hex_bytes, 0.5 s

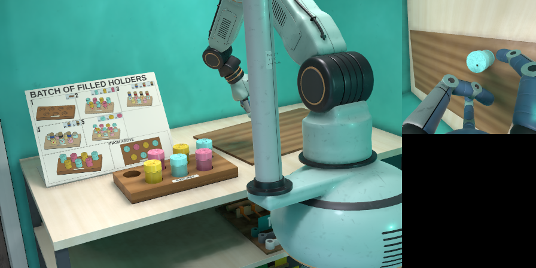R 180 468 1526, 57 82 7, -81 57 -9, 77, tips 0 28 103, 48 28 147, -49 28 147. Base. Camera 602, -2 33 95, 100 5 0

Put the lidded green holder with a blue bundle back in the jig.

8007C182D42281381E73A800800800800800800800800800800800800
